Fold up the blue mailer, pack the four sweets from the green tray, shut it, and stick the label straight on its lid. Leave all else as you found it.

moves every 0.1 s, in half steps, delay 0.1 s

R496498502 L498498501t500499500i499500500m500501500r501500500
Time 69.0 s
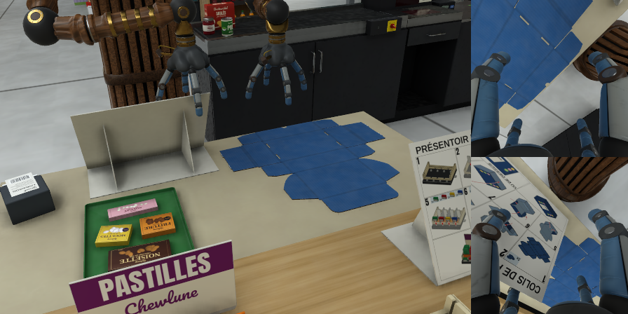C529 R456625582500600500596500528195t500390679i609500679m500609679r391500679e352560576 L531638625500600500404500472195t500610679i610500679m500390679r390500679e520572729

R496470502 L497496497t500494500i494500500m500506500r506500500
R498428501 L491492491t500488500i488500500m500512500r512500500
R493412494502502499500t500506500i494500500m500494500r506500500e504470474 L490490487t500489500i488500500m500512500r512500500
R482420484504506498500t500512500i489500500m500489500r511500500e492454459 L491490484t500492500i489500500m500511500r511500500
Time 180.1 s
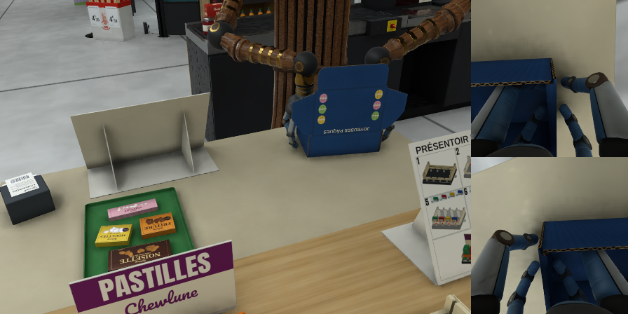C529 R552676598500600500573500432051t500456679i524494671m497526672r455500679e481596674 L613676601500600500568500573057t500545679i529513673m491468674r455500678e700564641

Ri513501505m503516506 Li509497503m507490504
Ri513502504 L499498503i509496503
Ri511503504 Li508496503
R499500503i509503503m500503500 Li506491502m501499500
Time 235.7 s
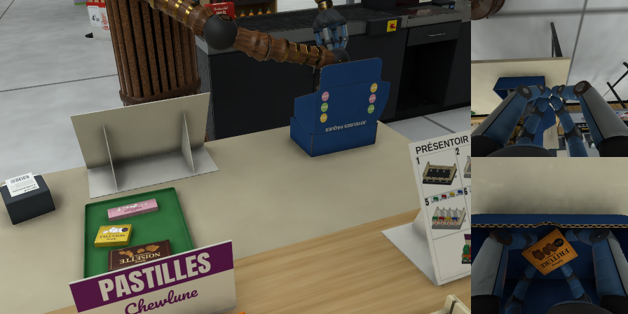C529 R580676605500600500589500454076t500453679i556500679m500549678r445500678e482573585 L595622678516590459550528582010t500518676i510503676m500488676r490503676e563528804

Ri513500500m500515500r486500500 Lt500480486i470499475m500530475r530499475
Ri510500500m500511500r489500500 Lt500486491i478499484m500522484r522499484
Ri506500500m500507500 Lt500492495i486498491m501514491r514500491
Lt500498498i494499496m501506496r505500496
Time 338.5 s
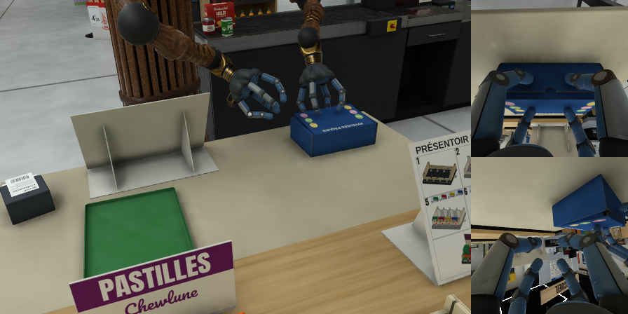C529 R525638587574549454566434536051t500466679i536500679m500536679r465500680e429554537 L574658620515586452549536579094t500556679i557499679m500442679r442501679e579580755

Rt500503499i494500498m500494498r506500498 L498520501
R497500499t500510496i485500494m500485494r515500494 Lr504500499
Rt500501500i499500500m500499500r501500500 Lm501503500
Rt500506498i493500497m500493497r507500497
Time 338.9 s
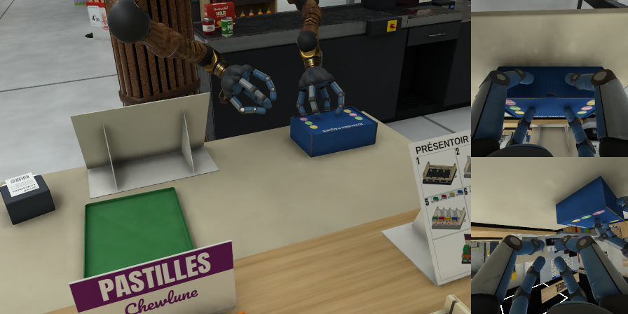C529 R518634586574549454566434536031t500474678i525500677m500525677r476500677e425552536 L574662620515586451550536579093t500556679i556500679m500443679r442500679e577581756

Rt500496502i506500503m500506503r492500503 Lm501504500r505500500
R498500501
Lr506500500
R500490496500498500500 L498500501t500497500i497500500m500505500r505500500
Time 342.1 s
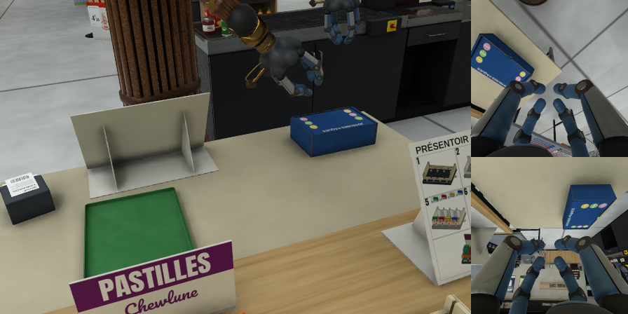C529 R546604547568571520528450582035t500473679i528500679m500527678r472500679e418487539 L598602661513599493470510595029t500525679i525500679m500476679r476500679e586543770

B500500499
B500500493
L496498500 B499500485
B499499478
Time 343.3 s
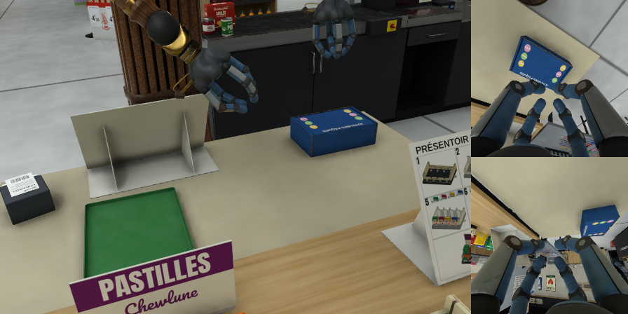C529 R495604519571571499551450570035t500473679i528500679m500527678r472500679e374487548 L578602613510599490499510599029t500525679i525500679m500476679r476500679e598543725

B497498425
B496498422
B496498420
B496499419
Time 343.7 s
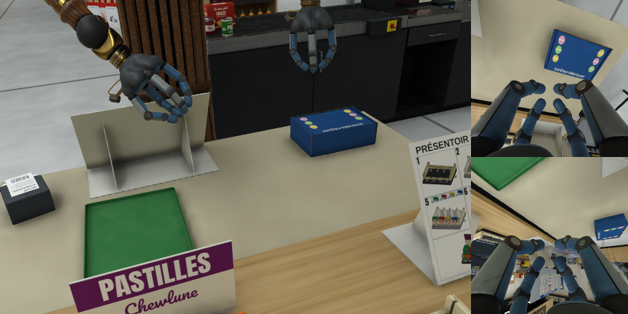C529 R449604509568571483566450557035t500473679i528500679m500527678r472500679e339487565 L552602581507599488523510597029t500525679i525500679m500476679r476500679e598543686

B497499419
B497498419
B496498421
B496498423
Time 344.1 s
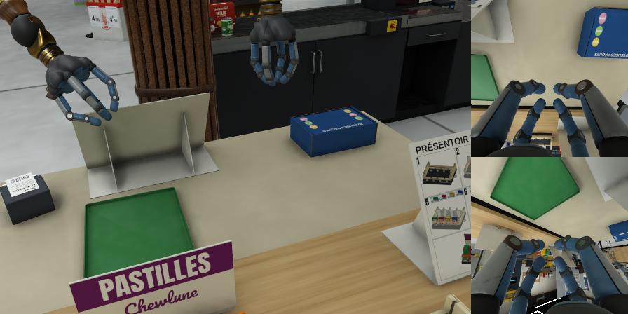C529 R400604510562571466578450538035t500473679i528500679m500527678r472500679e307487591 L518602554504599487546510588029t500525679i525500679m500476679r476500679e588543644

B497499425
B497499429
B497499433
L501500502500500500500 B497498438
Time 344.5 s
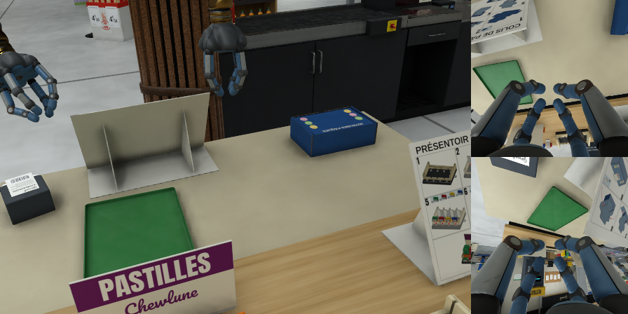C529 R362604519554571455584450522035t500473679i528500679m500527678r472500679e284487623 L486602539501599486563510577029t500525679i525500679m500476679r476500679e570543609

B498499444
B498499450
B498499456
B498499463
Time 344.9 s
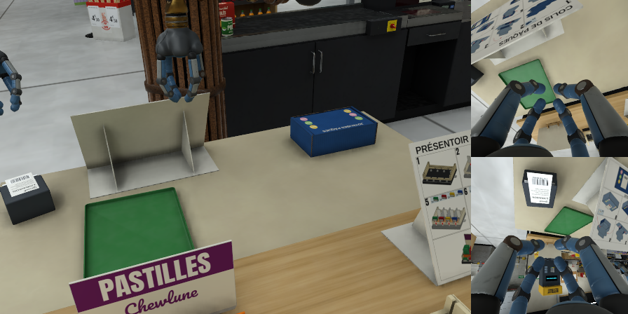C529 R327604536544571445586450506035t500473679i528500679m500527678r472500679e272487649 L453602531499599486577510563029t500525679i525500679m500476679r476500679e551543586

B499499471
B499500479
B499500487
B500500494
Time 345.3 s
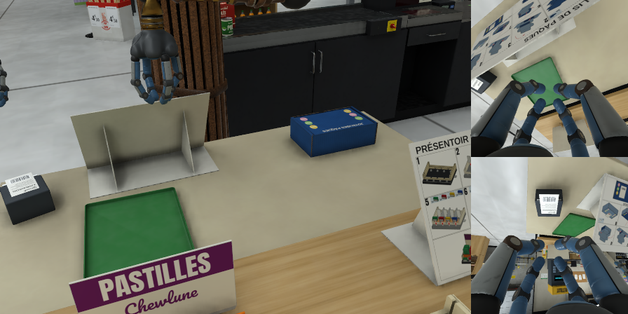C529 R314604545540571441587450499035t500473679i528500679m500527678r472500679e268487664 L439602530498599486582510557029t500525679i525500679m500476679r476500679e539543575

hold
hold
hold
hold
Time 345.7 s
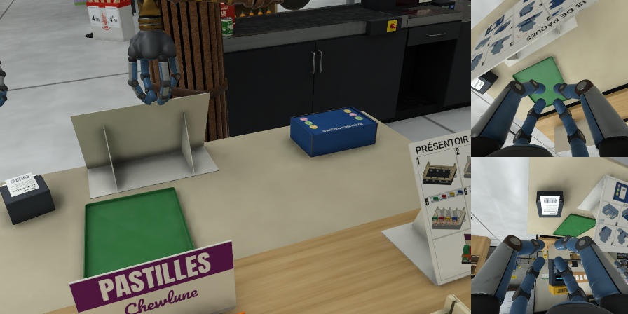C529 R313604545539571441587450498035t500473679i528500679m500527678r472500679e268487666 L438602529498599486582510556029t500525679i525500679m500476679r476500679e538543573

R504536498
R508574494
R508588490
R507586490
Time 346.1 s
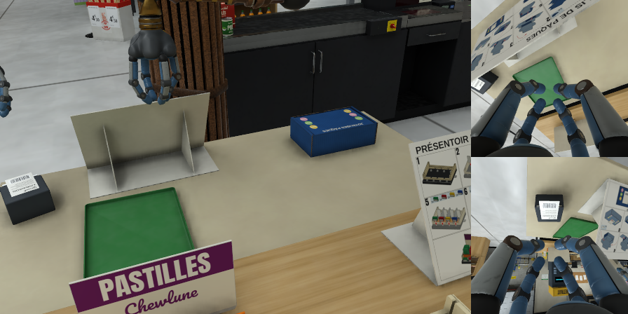C529 R314615544540571441587450498035t500473679i528500679m500527678r472500679e267494663 L438602530497599486582510557029t500525679i525500679m500476679r476500679e538543574

R510586493
R510584493
R510582493
R508578494
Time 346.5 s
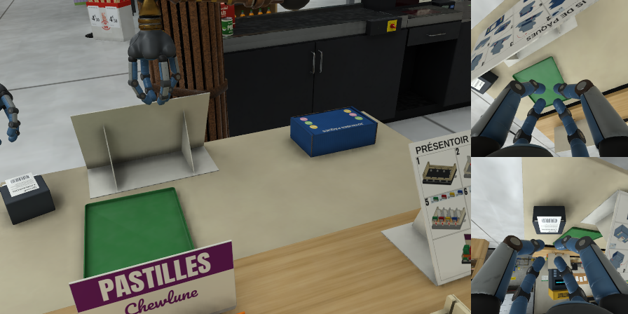C529 R316632541540571442586450498035t500473679i528500679m500527678r472500679e265511657 L438602529498599486582510557029t500525679i525500679m500476679r476500679e538543574

R504548498
R501514502
R499498503500502500500
R500496504500502500500
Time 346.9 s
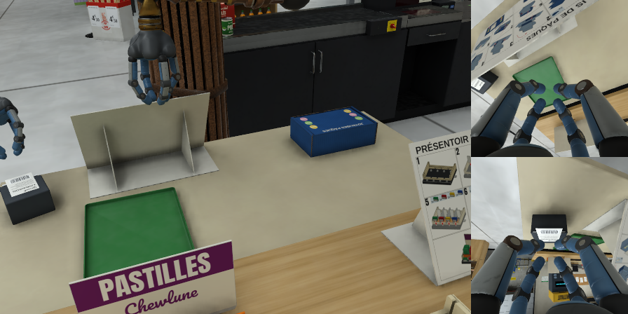C529 R317643540539571441587450498035t500473679i528500679m500527678r472500679e266522655 L438602529498599486582510556029t500525679i525500679m500476679r476500679e538543574

hold
R499502503497500499500
R497518503490500493500
R495534509482500489500
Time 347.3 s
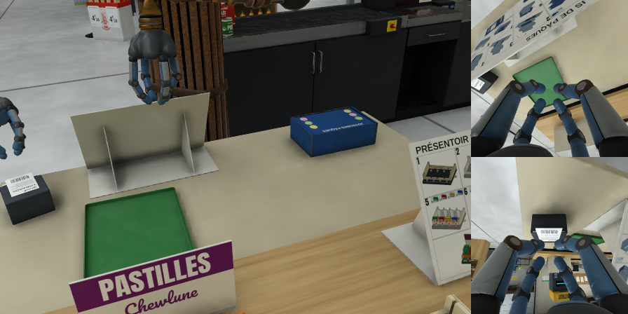C529 R318644540540569440586449498035t500473679i528500679m500527678r472500679e265522655 L438602529497599486582510556029t500525679i525500679m500476679r476500679e538543574

R493542510478500486500
R492542510477500484500e485650577
R493542510475500483500e502652576
R494544507475500483500
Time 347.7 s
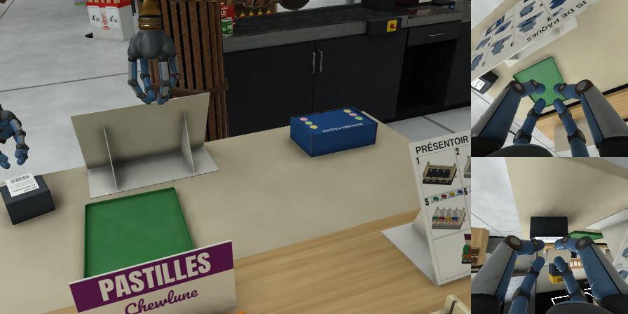C529 R316653541547555431580441507035t500473679i528500679m500527678r472500679e260549670 L438602530497599486582510556029t500525679i525500679m500476679r476500679e538543574

R496544506475500485500
R504538498482502489500
R511528486488502492500
R514514478
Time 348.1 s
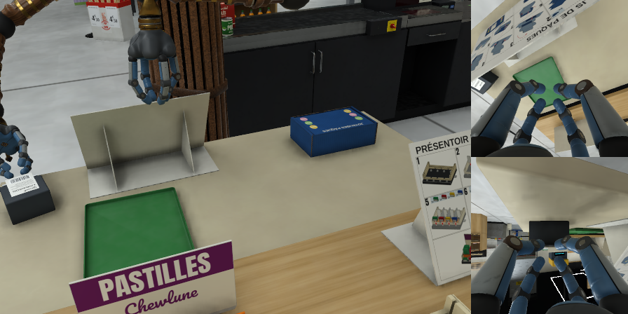C529 R317661540552539424574435517035t500473679i528500679m500527678r472500679e265577682 L438602530497599486582510557029t500525679i525500679m500476679r476500679e538543574

R518504476
R518498476
R517498479
R511498486
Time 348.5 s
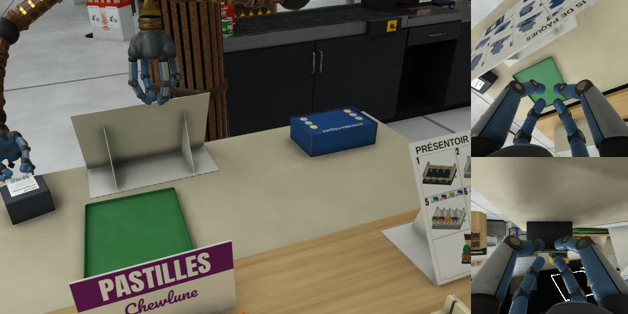C529 R321662535552538423573434517035t500473679i528500679m500527678r472500679e269582679 L438602529498599486582510557029t500525679i525500679m500476679r476500679e538543574

hold
R499496503
Rt500501500i498500500m500500501r501500500
Rt500505500i495500500m500496501r504500500
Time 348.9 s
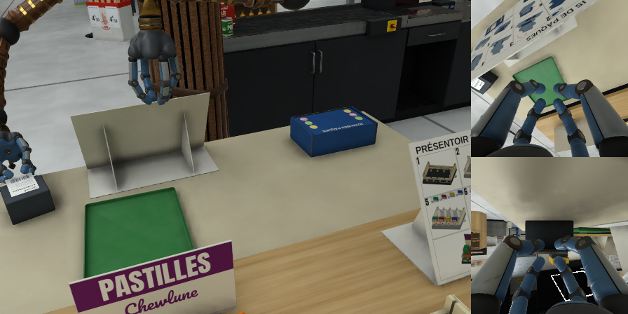C529 R322662533552538423574434517035t500473679i528500679m500527678r472500679e270583677 L438602529497599486582510556029t500525679i525500679m500476679r476500679e538543574

Ri495500500
Rt500505500i494500500m500494500r505500500
Rt500505500i494500499m500494499r505500500
Rt500505500i494500499m500494499r505500500
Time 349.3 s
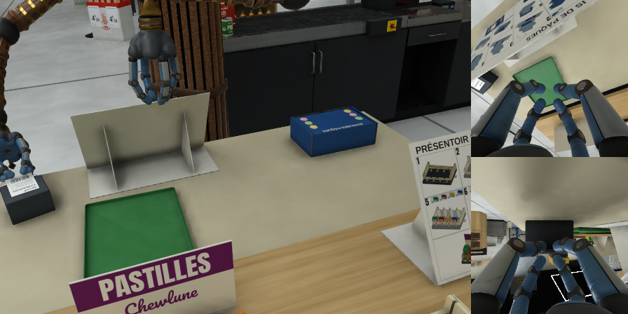C529 R322662533552538423574435517025t500478679i522500679m500523679r477500679e270583677 L438602529497599486582510557029t500525679i525500679m500476679r476500679e538543574

Rt500505500i495500500m500494500r505500500
Rt500505500i496500500m500495500r505500500
Rt500505500i495500500m500495500r505500500
Rt500505500i495500500m500494500r505500500
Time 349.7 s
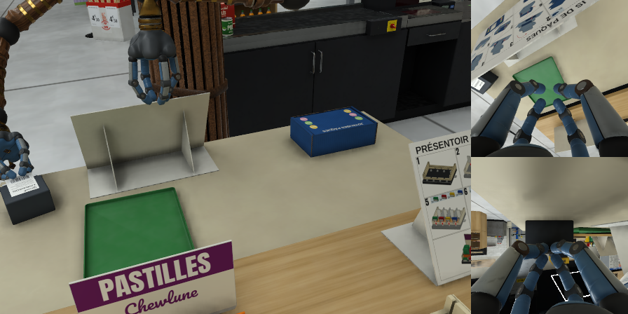C529 R322662533552538423574435517013t500484679i517500679m500517679r482500679e270583677 L438602529497599486582510557029t500525679i525500679m500476679r476500679e538543574

Rt500505500i495500500m500495500r506500500
Rt500500499i495500500m500499500r506500500
Rt500499499i494500499r501500499
Ri493500499m500500499
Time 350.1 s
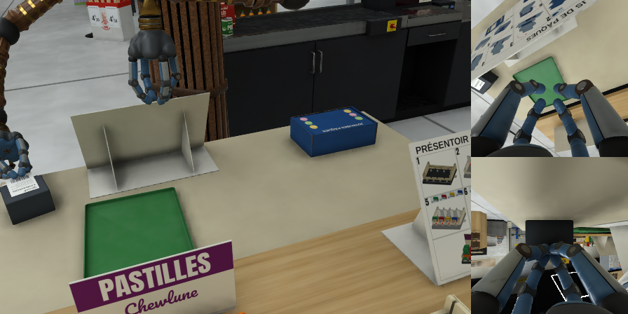C529 R322662533552538423574434517008t500487679i513500680m500514680r486501680e270583677 L438602530497599486582510556029t500525679i525500679m500476679r476500679e538543574

Rt500512494i484500490m500483490r517499490
Rt500524486i468500475m501466476r534499477
R500500500t500532476i455500458m501454460r547499461
Rt500530477m501454460
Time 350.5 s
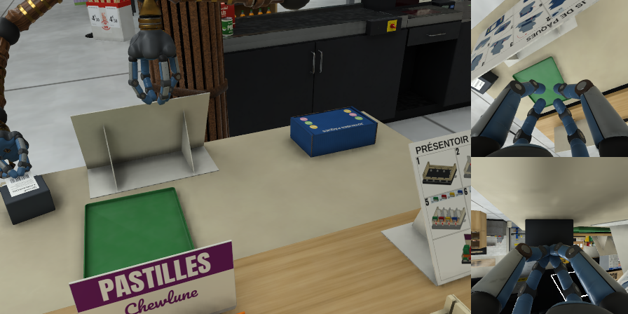C529 R322661533552537423573434518001t500491677i510501679m499512679r488502679e270583677 L438602530497599486582510557029t500525679i525500679m500476679r476500679e538543574

R499506503t500528478
R500496504i457498461m501455461
R498482505
R495456509
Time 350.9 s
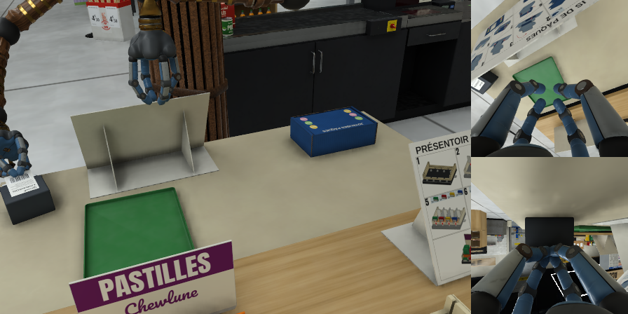C529 R322660533552537423573434518000t500492676i509501678m499511678r490501678e270583677 L438602529497599486582510557029t500525679i525500679m500476679r476500679e538543574

R491430515
R490416518t500524482i461499467m500461468r539499468
R493420514t500520486i466499473m500465474r534499474
R497448508t500519487i468499475m500467476r532499476
